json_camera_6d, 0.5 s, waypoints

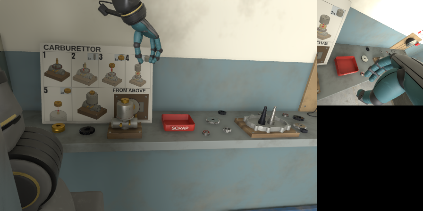R -36 -132 589, -6 93 35, 76 -19 62, 27, tips 13 21 104, 19 60 105, 5 61 104. Base. Camera 376, 6 -93 -36
{"arm": {"position": [-0.036, -0.132, 0.589], "rotation": [-0.649, -0.304, 0.697, 0.758, -0.191, 0.623], "gripper": 0.027, "thumb": [0.013, 0.021, 0.104], "index": [0.019, 0.060, 0.105], "middle": [0.005, 0.061, 0.104]}, "base": [0.000, 0.000, 0.000]}

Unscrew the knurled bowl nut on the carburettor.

{"arm": {"position": [-0.110, -0.099, 0.674], "rotation": [-0.282, -0.363, 0.888, 0.958, -0.052, 0.283], "gripper": 0.038, "thumb": [0.013, 0.015, 0.105], "index": [0.020, 0.065, 0.105], "middle": [0.005, 0.065, 0.105]}, "base": [0.000, 0.000, 0.000]}
